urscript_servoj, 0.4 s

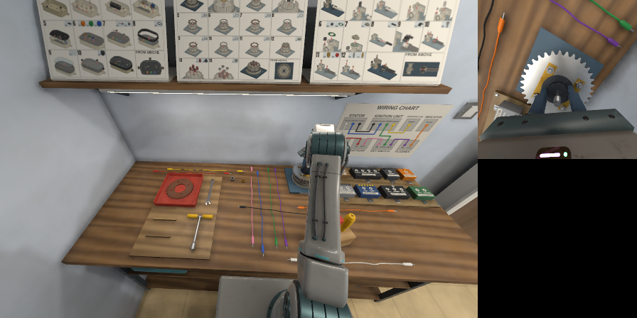R joints 11 57 -12 64 12 60 33, 692 -195 100, 0 0 -100, 84 55 0, 40. Torso joints 591. Base. Head 2 41. Camera 9 153 760, 75 3 -66, 4 -100 0
servoj([0.1882, 0.9997, -0.2179, 1.1109, 0.2083, 1.0473, 0.5806])
rq_move(163)
set_torso([0.591])
set_base([0.000, 0.000, 0.0000])
set_head([0.0399, 0.7190])

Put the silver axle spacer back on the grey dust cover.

servoj([0.1882, 1.0024, -0.2186, 1.0952, 0.2034, 1.0681, 0.5768])
rq_move(140)
set_base([0.000, 0.000, 0.0002])
